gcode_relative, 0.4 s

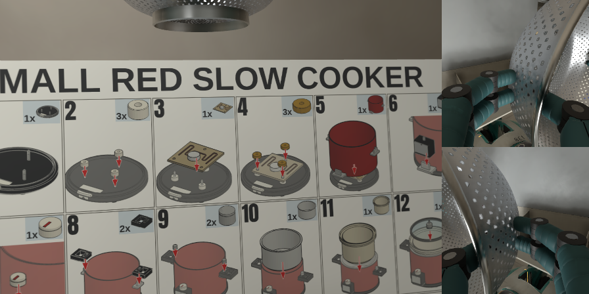R 499 -114 365, 0 62 -78, 0 -78 -62, 0, tips 0 -12 144, 12 5 145, -12 5 145. L 500 117 369, 0 -63 -78, 0 -78 63, 0, tips 0 10 145, 12 -7 145, -12 -6 145. Base. Head -4 29. Camera 199 -6 271, 87 -6 -48, -7 -100 0

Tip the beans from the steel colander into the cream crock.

T1 G91 G1 X12.8 Y4.7 Z-1.0
T2 G91 G1 X13.3 Y5.6 Z-0.5
